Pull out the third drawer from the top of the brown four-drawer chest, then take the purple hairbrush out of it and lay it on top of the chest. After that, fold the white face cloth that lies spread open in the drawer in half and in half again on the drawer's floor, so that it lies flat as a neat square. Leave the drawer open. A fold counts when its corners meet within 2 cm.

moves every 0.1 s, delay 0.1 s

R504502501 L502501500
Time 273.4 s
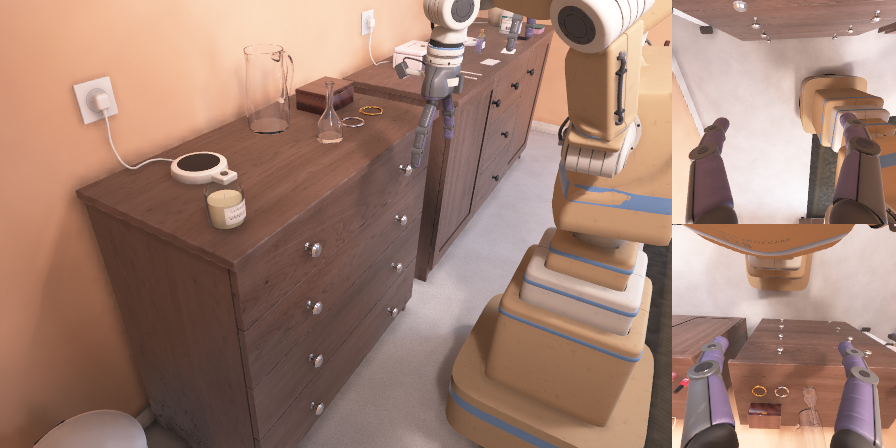C533 R602554523500600501447501415126t500426646i500574647e653523554 L548587455500600500554500584126t500575646i500426647e592521415

R503501501 L502500500500499500500
L499501499502496500500
L494503499505491501500
L487506497509484501500
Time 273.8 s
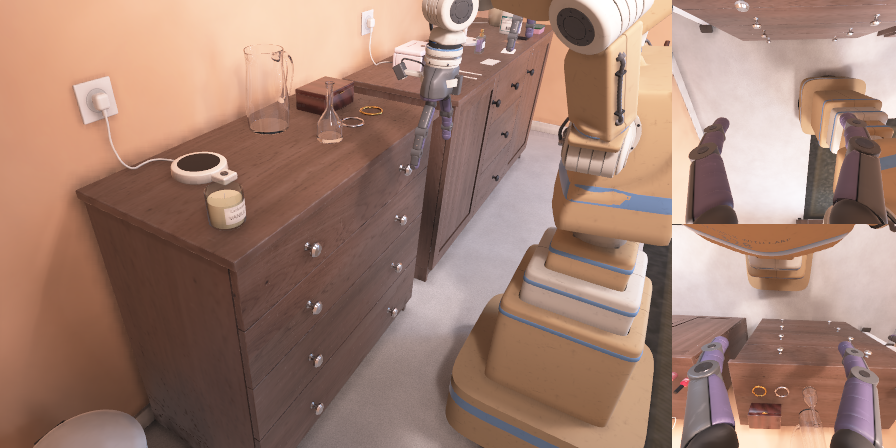C533 R602554523501600500447501415126t500426646i500574647e653523554 L546587455499600503549498587126t500575646i500426647e591522413

L481508496512476501500
L475511494515469500500
L471515493518463498500
L467520491520457495500
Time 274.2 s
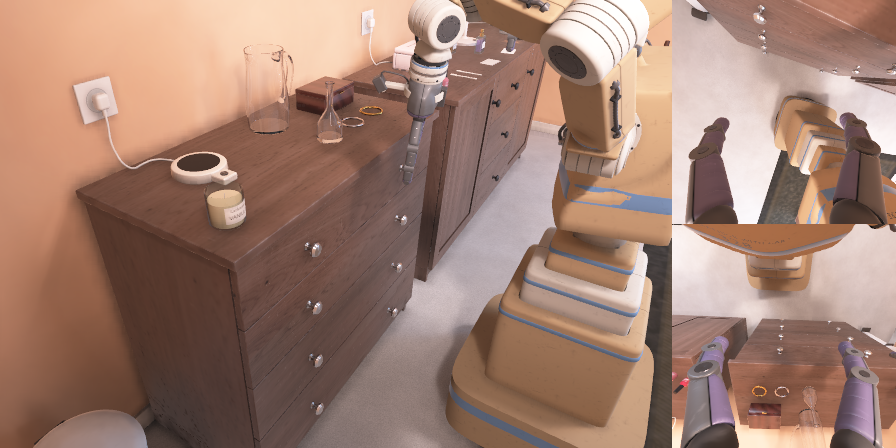C533 R602554523500600500447501415126t500426646i500574647e653523554 L536591454495597522510479597126t500575646i500426647e586532403

L464525489522452491500
L464530487524449487500
L464538485525444483500
L467544483525443479500
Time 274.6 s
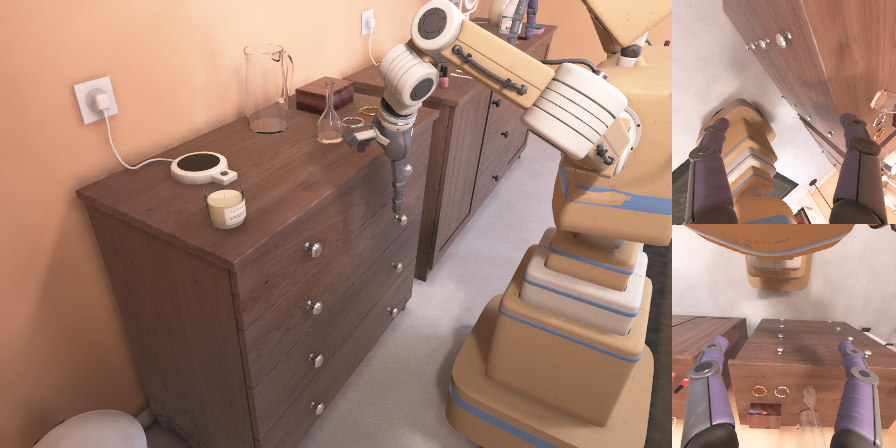C533 R601554522500600500447501415126t500426646i500574647e653523554 L520604449487587547441455567126t500575646i500426647e579555390

L470550484526443474500
L476555486526445471500
L481562489525445468500e496565498
L488563492523449468500e503555500
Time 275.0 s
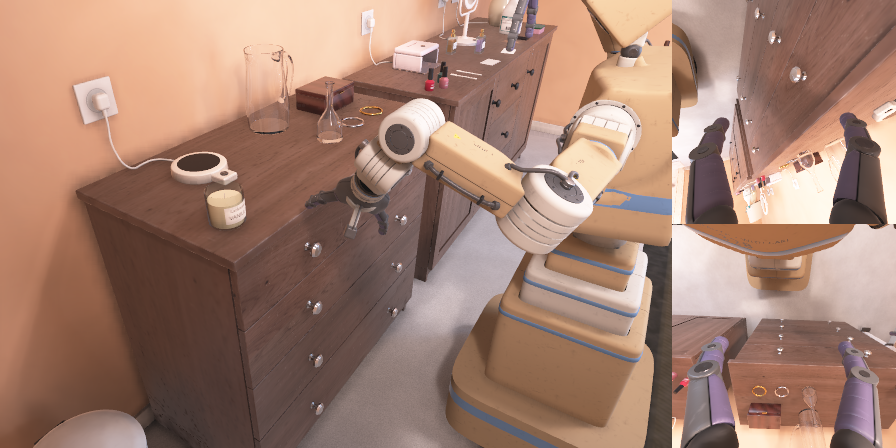C533 R601554523500600500447501415126t500426646i500574647e653523554 L508622445478575562404473499126t500575646i500426647e576578386

L496563495521454468500e507545502
L501559500518460470500e506539506
L504555503516465472500
L507548505514471475500
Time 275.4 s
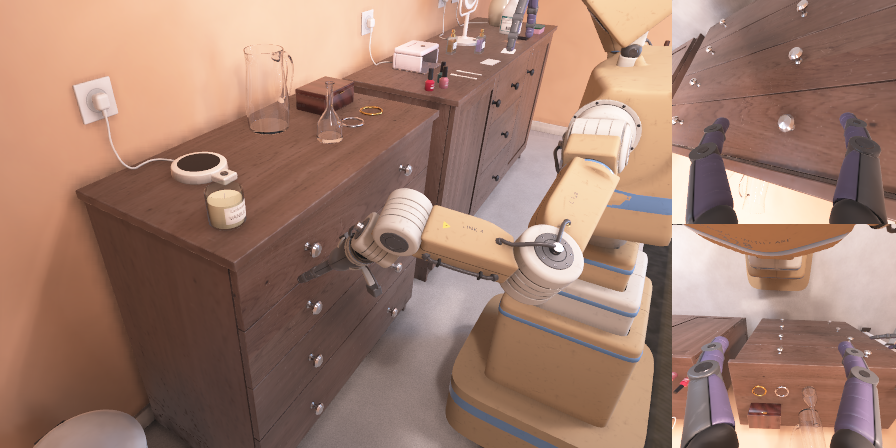C533 R602554523500600500447501415126t500426646i500574647e653523554 L503650444469568566428528437126t500575646i500426647e581606387

L508537506511477481500
L508526505508484486500
L507515504504491492500
hold
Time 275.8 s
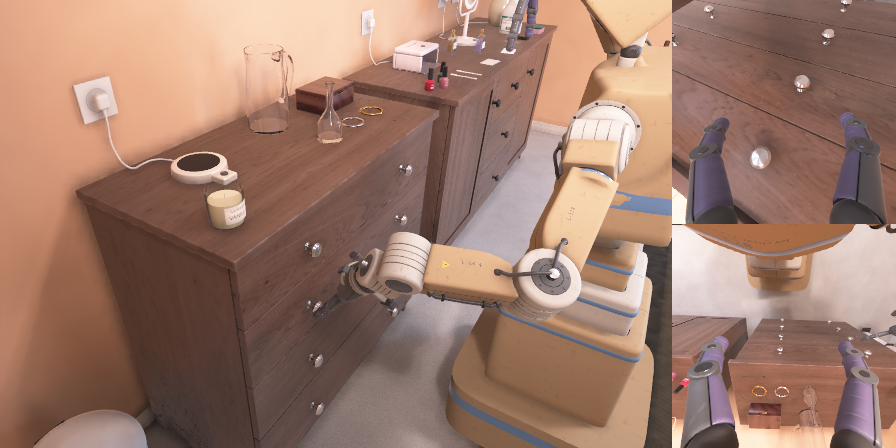C533 R602554523501600500447501415126t500426646i500574647e653523554 L505662446467566567453550427126t500575646i500426647e584614389

hold
L504499500501500500500
hold
hold
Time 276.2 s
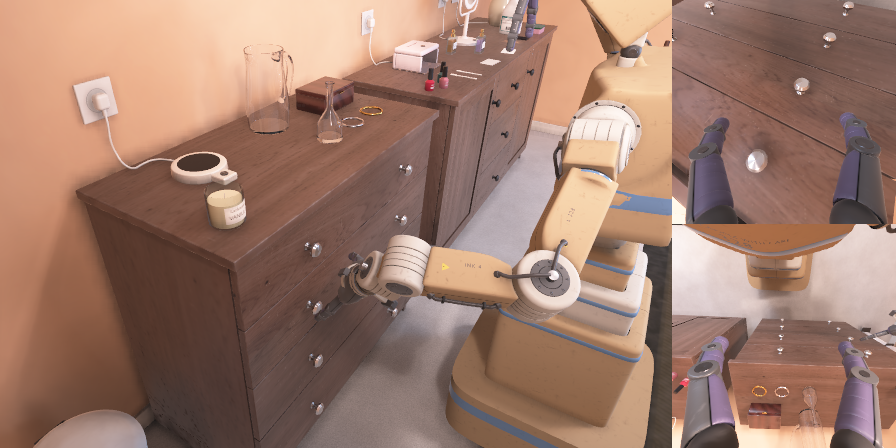C533 R602554523501600500447501415126t500426646i500574647e653523554 L505663446467566567454551427126t500575646i500426647e584614389

hold
hold
hold
hold
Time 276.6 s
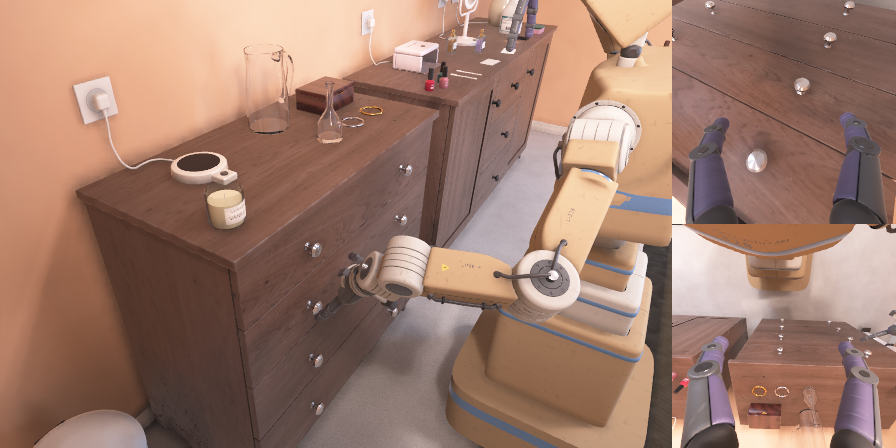C533 R601554523501600500447501415126t500426646i500574647e653523554 L504662446467566567454551427126t500575646i500426647e584614389

hold
hold
hold
hold
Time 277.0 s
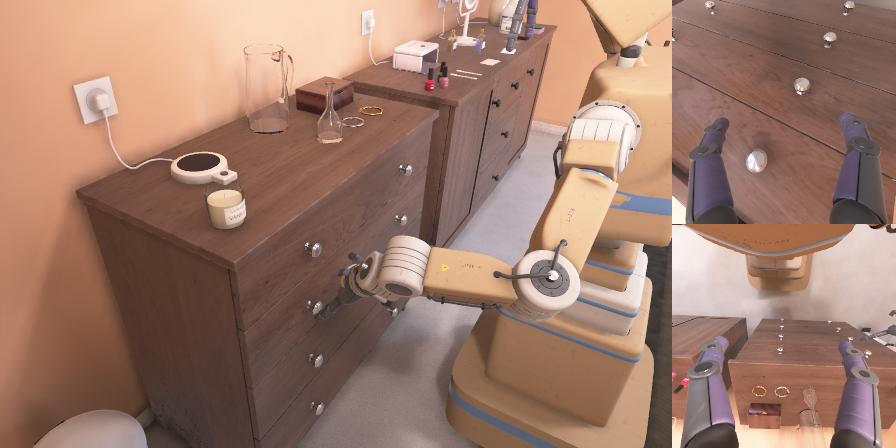C533 R601554523501600500447501415126t500426646i500574647e653523554 L504662446467566567454551427126t500575646i500426647e584614389

hold
R503504501 L505502500
R503509501e487515503 L505506500e491503505
R503514502e486521503 L505512500500500500500e491507504
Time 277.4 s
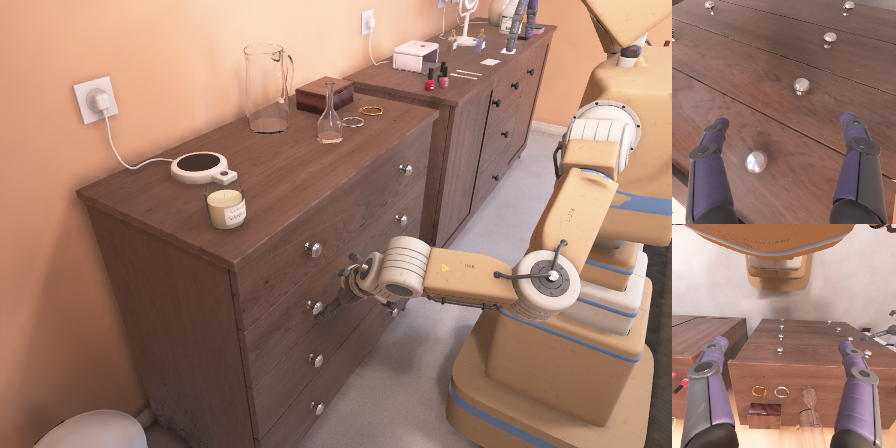C533 R601555522501600500447501415126t500426646i500574647e653523554 L505664446467566567454550427126t500575646i500426647e584615389

R503519502e485528503 L505517500e490513503
R503522501e484531504 L504520501e490517504
R503527501e485531505 L504524501500500500500e490520505
R502531501e485531507 L504529500e490521506
